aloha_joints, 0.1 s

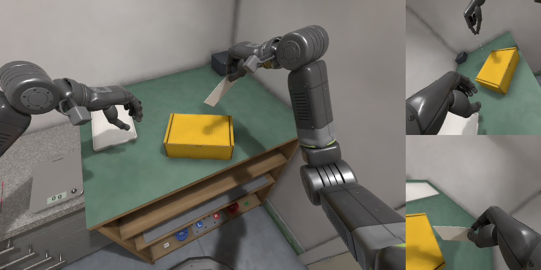R joints 53 16 -15 103 38 -86 1, 585 -133 1069, 32 20 -93, 81 46 38, 0, tips 16 41 124, 17 52 125, 6 45 63, -10 43 57, -22 42 52. L joints 56 51 -39 117 71 -72 9, 473 153 1012, 12 -11 -99, -72 68 -16, 21, tips 15 -29 125, 21 -65 125, 4 -64 125, -12 -65 122, -27 -67 109. Torso joints 284. Base. Head -4 46. Camera 95 -19 1373, 66 -4 -75, -7 -100 -1
[0.973, 0.890, -0.673, 2.041, 1.240, -1.251, 0.151, 0.22, 0.015, -0.029, 0.125, 0.021, -0.065, 0.125, 0.004, -0.064, 0.125, -0.012, -0.065, 0.122, -0.027, -0.067, 0.109, 0.917, 0.279, -0.258, 1.796, 0.671, -1.495, 0.021, 0.00, 0.016, 0.041, 0.124, 0.017, 0.052, 0.125, 0.006, 0.045, 0.063, -0.010, 0.043, 0.057, -0.022, 0.042, 0.052, 0.284, 0.000, 0.000, 0.000, -0.070, 0.805]

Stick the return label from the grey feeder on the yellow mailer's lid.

[0.973, 0.891, -0.673, 2.042, 1.240, -1.251, 0.152, 0.21, 0.015, -0.029, 0.124, 0.021, -0.065, 0.126, 0.004, -0.065, 0.125, -0.012, -0.065, 0.122, -0.027, -0.067, 0.109, 0.874, 0.288, -0.233, 1.802, 0.891, -1.426, -0.198, 0.00, 0.018, 0.047, 0.122, 0.018, 0.046, 0.123, 0.006, 0.045, 0.063, -0.010, 0.043, 0.057, -0.021, 0.042, 0.052, 0.284, 0.000, 0.000, 0.000, -0.070, 0.805]
